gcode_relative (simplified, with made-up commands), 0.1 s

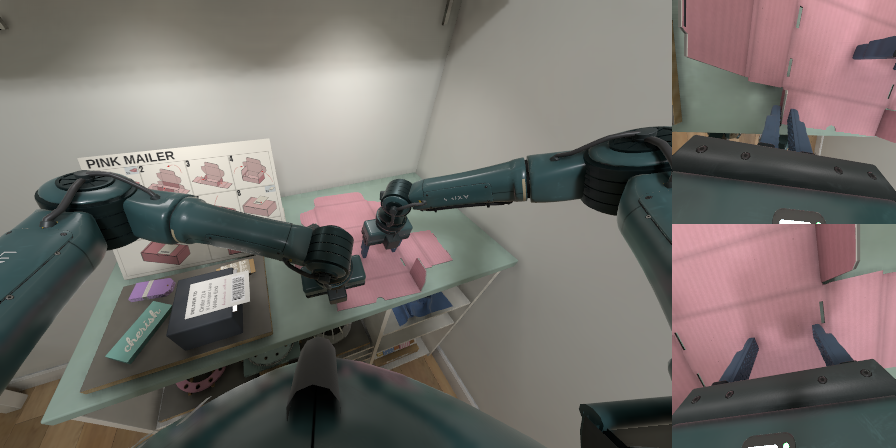R 514 -153 16, 17 3 -98, 18 -98 0, 76. L 376 -21 53, 29 -5 -96, 14 -99 9, 12. Base. Camera 110 -5 496, 73 -5 -68, -7 -100 0

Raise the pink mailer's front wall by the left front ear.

T1 G91 G1 X0.0 Y0.0 Z0.0 A0.0 B0.0 C0.0 S76.5
T2 G91 G1 X0.0 Y0.0 Z0.0 A0.0 B0.0 C0.0 S9.1
